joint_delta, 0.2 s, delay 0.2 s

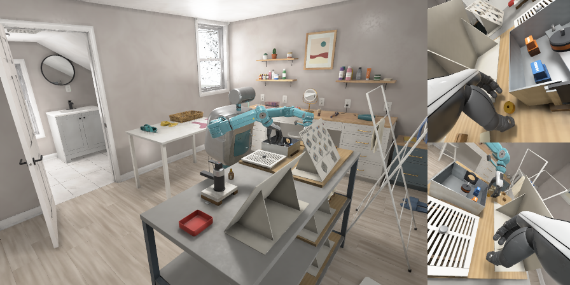R joints 118 51 -82 89 115 -76 -25, 550 -210 193, 0 0 -100, 40 92 0, 27, tips 15 26 125, 21 68 126, 5 68 126. L joints 107 52 -91 92 106 -57 -22, 585 208 61, 0 -1 -100, -53 85 0, 56, tips 15 -11 124, 21 -82 125, 4 -83 126. Torso joints 195. Base. Camera 1250 -1461 665, -66 68 -32, 73 69 -4

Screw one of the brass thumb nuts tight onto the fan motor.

Rt500500500i500499500m500500500 L485501499503494512494485t500494500i500508500m501507500 B500500500
